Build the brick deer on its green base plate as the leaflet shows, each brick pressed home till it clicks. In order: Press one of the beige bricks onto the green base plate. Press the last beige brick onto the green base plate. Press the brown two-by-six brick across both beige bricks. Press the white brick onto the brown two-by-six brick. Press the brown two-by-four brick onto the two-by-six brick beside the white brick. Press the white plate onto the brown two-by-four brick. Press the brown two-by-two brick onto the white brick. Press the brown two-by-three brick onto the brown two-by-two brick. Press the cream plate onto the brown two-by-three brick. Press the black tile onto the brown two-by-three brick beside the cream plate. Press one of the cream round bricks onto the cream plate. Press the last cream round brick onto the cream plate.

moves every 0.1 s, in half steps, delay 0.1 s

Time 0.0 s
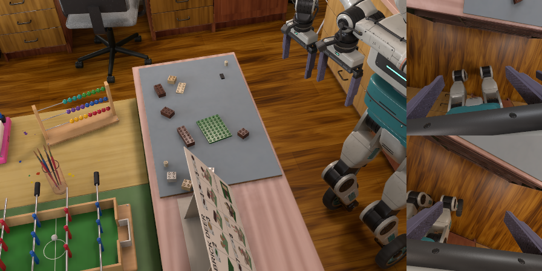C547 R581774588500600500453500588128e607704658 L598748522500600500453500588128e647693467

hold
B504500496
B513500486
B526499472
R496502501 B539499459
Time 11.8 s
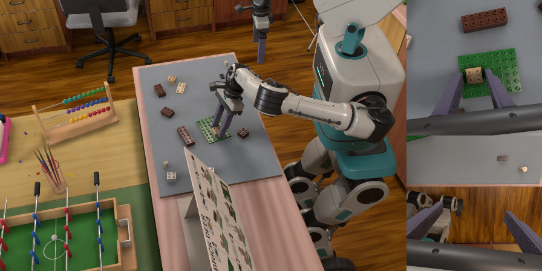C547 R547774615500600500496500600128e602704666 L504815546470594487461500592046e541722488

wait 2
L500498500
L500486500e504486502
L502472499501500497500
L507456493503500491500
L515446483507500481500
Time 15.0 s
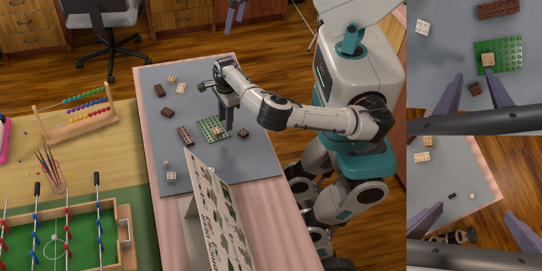C547 R524775661481598491544516588128e610726674 L511799539500600500460500592046e542719471

R488562589499524491500e476550504
R490564578501520490500e469544501
R493562566502516489500e467540500
R495556555504514488500e463536498
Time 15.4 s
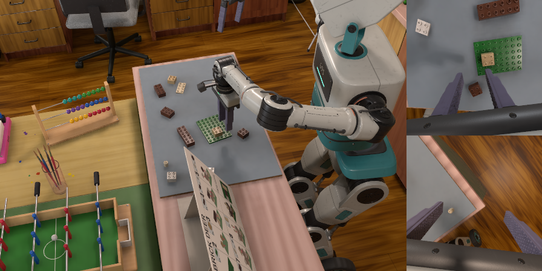C547 R521788681485598492560516578128e605737675 L511799539500600501460500592046e542719471

R495548548506512487500e462526496
R495540541507508488500e465512494 Le502502499
R496528534508506490500e471504495
R498520527506506491500e475504495
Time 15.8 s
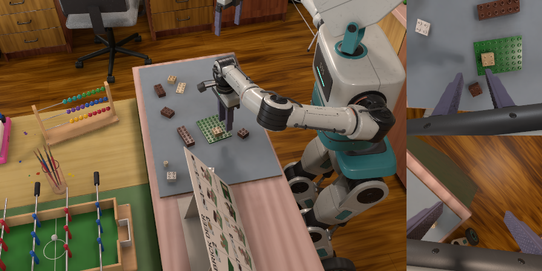C547 R520799691493600495568508573128e596743674 L511799539500600500460500592046e542719471

R499516520506504491500e477506494
R500510514506502494500e483502496
R501506509502502496500e492498498
hold
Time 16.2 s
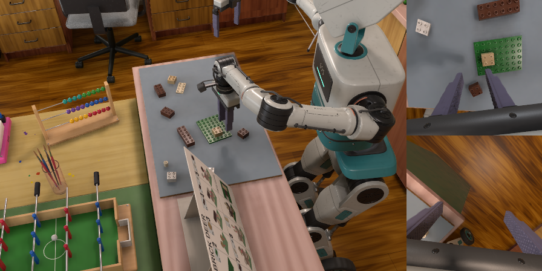C547 R520803696500600499570501571128e591744673 L511799539500600500460500592046e542719471

hold
hold
hold
R498486501501500502460 L504488488500504500491
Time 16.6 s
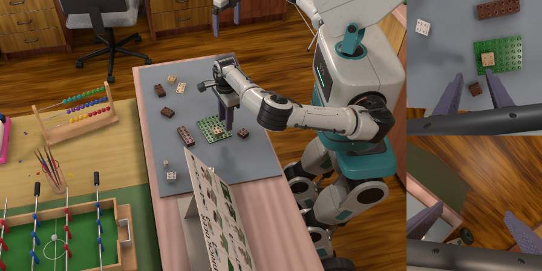C547 R520803697500600500571500571128e591744673 L511799539500600500460500592046e542719471

R498476501501500502460 L508480469500508500500
R500492500500500500460 L514482441500518500500e515478443
R500516500 L520488416498526501500e522484419
R500518500502500499460 L523494402500530500500e528494406
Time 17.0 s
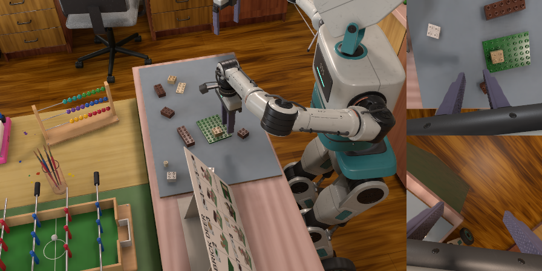C547 R520801697500600500571500571113e591743673 L514795529500600500470499595037e543716464

R500506500503500501460 L525500396499532498500
R500500500500500500470 L526504393499532498500
L525506396499532498500
L522508405499530498500
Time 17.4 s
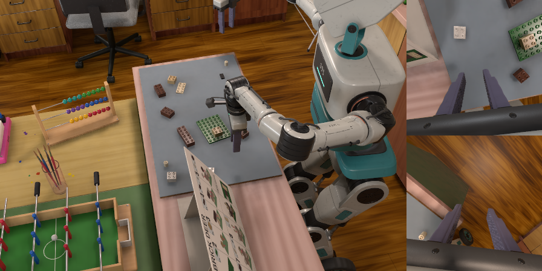C547 R520803697500600500571500571054e591744673 L519795507499600501494499600037e551716442

L520510416497526499500e544510436
L516514440497518499500e534506457
L509514463499510498500
L504510483499506498500
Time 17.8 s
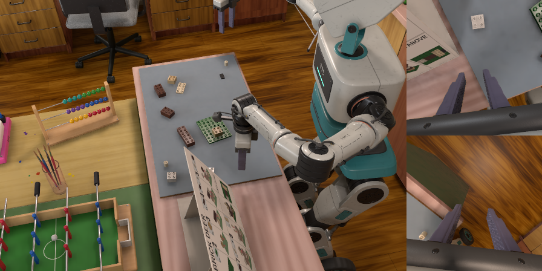C547 R520803697500600500571500571054e591744672 L523798491500600501511499599037e561719427

hold
hold
L500500500
B499500501
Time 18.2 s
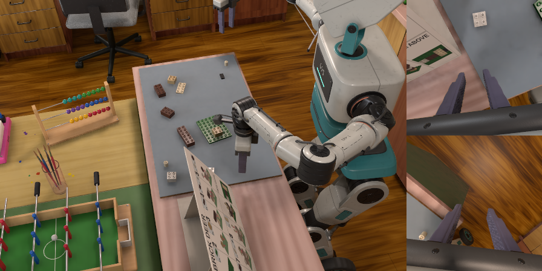C547 R520803697500600500571500571054e591744672 L523799489500600500513500599037e562720426

B499500508
B500500521
R498500497 B501500536
L499502498 B500500549
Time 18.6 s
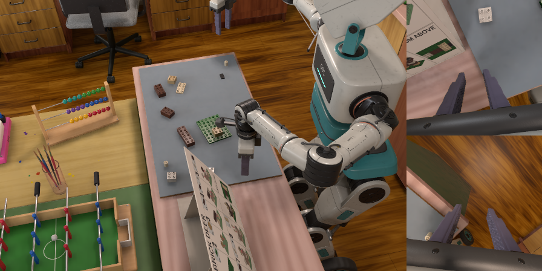C547 R514803692500600500568500574054e587744671 L526799485500600500509500600037e565720424

L501500497500498500500 B500500559
R499498498 B500500566
B500500570
B500500571
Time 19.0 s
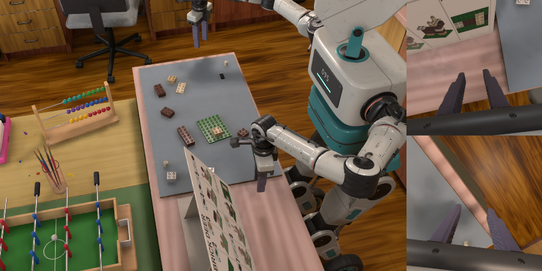C547 R486803668500600500553500585054e564744662 L537799467500600500489500599037e586720415

B500500568
B500500562
B500500552
B500500540
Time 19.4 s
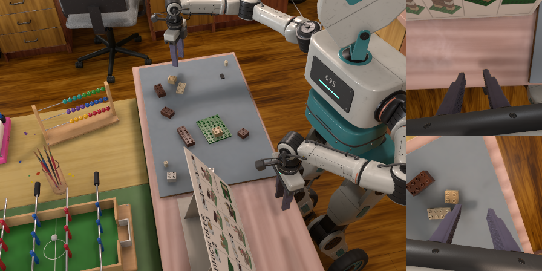C547 R463802637500600500534500594054e540744647 L554799450500600500469500595037e613720409

R500500502 B500500527
R500500504 B500500513
R500502506 L498500502
R500502504
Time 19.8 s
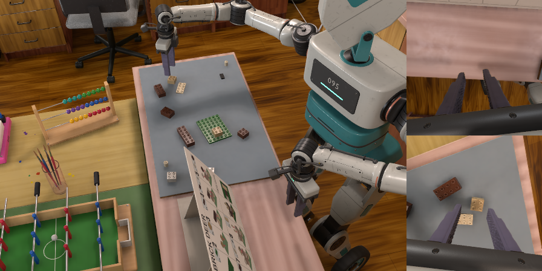C547 R457802626500600500528500596054e530744638 L560799445500600500463500593037e624720408

hold
hold
R500494500
R502496504
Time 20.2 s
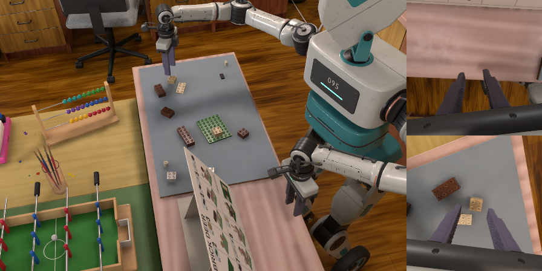C547 R457802626500600500528500596054e531744639 L559799446500600500463500593037e624720408

R502516504
R502538504
R502540504
R502530502500502500500
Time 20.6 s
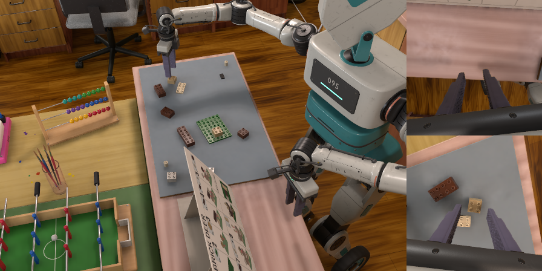C547 R457807627500600500528500596054e531744639 L559799446500600500463500593037e624720408

R500514500
R500504500
hold
hold
R500512500
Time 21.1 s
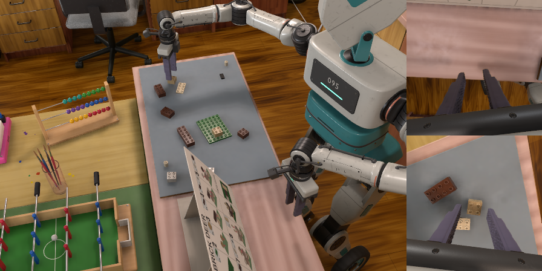C547 R458810627500600500529500596054e532745640 L559799446500600500463500593037e624720408

R500524500500498500500
R500530500
R500528500
R502520500
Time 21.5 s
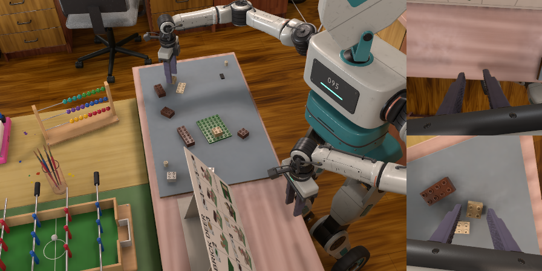C547 R458815627500600500528500596054e532746640 L559799446500600500463500593037e624720408

R500512500
R500506500
hold
hold
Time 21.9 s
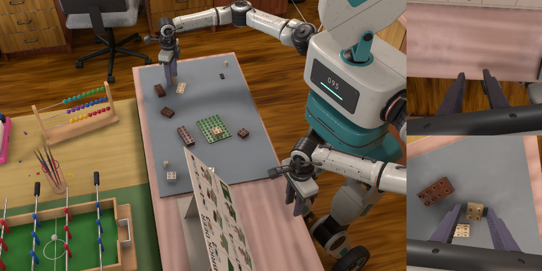C547 R458818627500600500528500596054e532746640 L559799446500600500463500593037e624720408

hold
R500500500500500500460
R500500500500500500460
R500500500500500500460
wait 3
R500500500500500500460
R500500500500500500469
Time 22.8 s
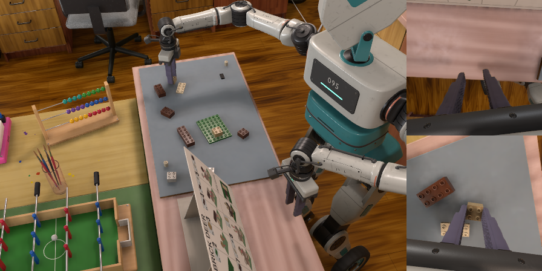C547 R458818627500600500528500596030e532746640 L559799446500600500463500593037e624720408

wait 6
R500490498
R504474496500502500500
R515464481500508500500
R529460454500518500500
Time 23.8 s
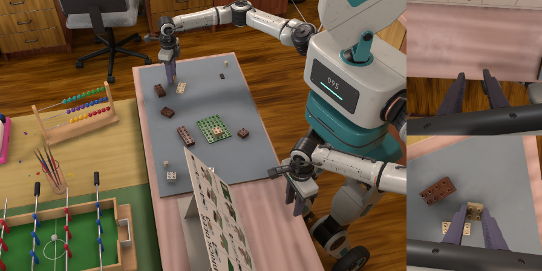C547 R458815627500600500529500596030e532746640 L559799446500600500463500593037e624720408

R541466429500526500500
R548480416498532498500
R554494412498534498500
R556502412498534498500
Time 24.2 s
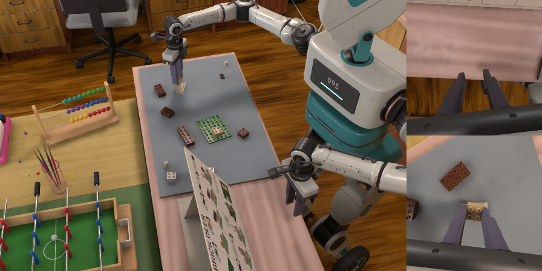C547 R466808613499600501546500589030e535743643 L560799446500600500463500593037e624720408

R554502410498534498500
R554502408498534498500
R554502410498534498500
R554502412498536498500
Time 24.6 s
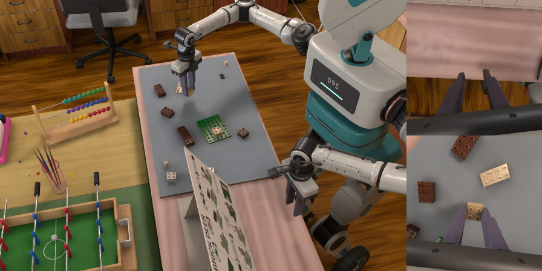C547 R478808593499600500567500574030e535744643 L559799446500600500463500593037e624720408

R554502410500536498500
R554504410500534500500
R548506416498532500500e469516464
R545510425498530498500e471514466
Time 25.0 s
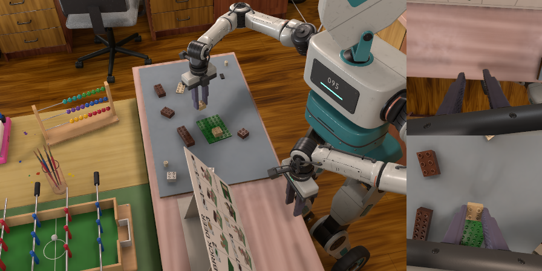C547 R490809574499600501584500554030e529748637 L559799446500600500463500593037e624720408

R534516443498522498500
R518524469500512500500
R507522489
R502512498
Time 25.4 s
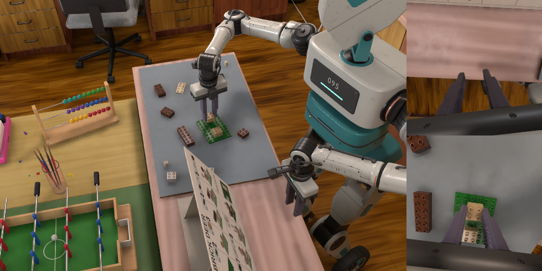C547 R497812561500600500592500540030e525751631 L559799446500600500463500593037e624720408

hold
hold
hold
R500504500
R500510500
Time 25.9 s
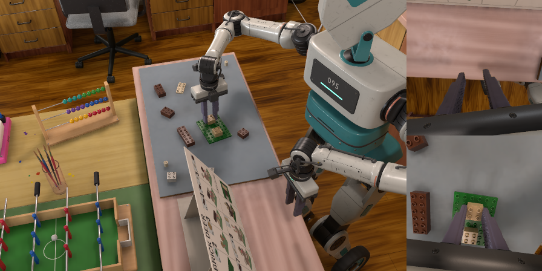C547 R497814561500600500592500540030e525751631 L559799446500600500463500593037e624720408

R500508498
hold
hold
R502502502
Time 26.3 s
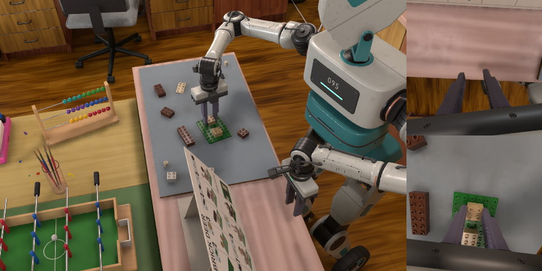C547 R497815561500600500592500540030e525752631 L559799446500600500463500593037e624720408

R500502502
R498502502
R498508500
R500514500
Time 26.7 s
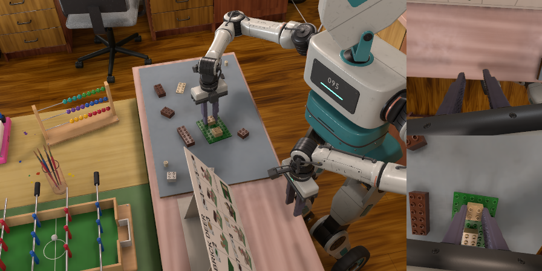C547 R497815561500600500592500540030e525752631 L560799446500600500463500593037e624720408

R500520500
R500524500
R500526500
R500524500
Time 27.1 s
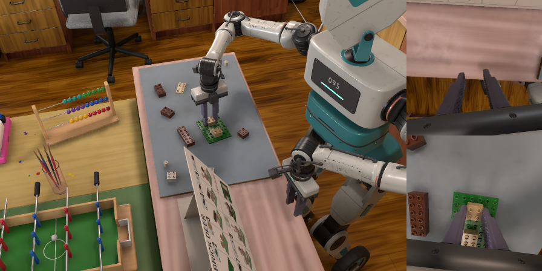C547 R497816561500600500592500540030e525752631 L560798446500600500463500593037e624720408

R500514500
R500506500
R500502500
hold
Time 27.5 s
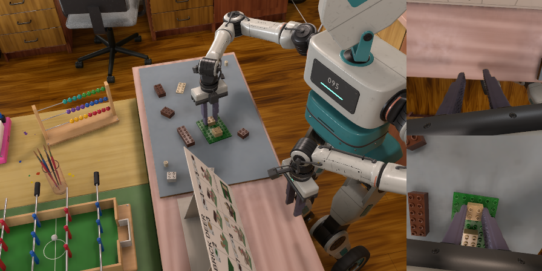C547 R497816561500600500592500540030e525752631 L560799446500600500463500593037e624720408

hold
hold
R500502500500500498524
R500500500
R500500500500500500500
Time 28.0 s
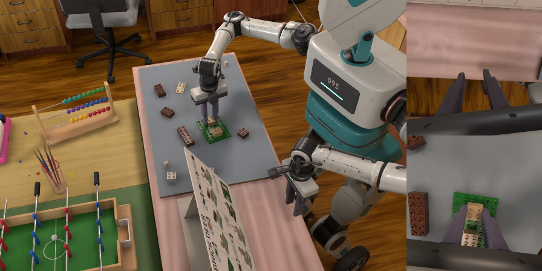C547 R497816561500600500592500540034e525752631 L559799446500600500463500593037e624720408

R500498500
R500484500
R494468494
R470460478500498500500
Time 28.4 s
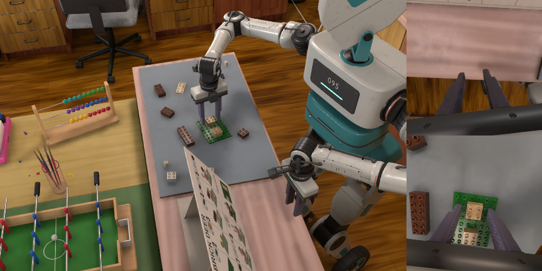C547 R497814561500600500592500540054e525752631 L559799446500600500463500593037e624720408

R445460460
R430470449500496500500
R424480445
R430496449500496502500
